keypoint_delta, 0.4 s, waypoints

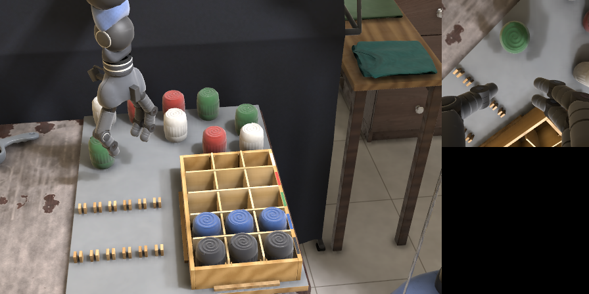R -211 846 1119, 0 100 0, 63 0 78, 57, tips 0 -40 177, 15 39 178, -15 39 178. Camera 972, 0 61 79, 100 1 0

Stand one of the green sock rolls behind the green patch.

R435503543498500496502500504t500499500i500500500m500500500
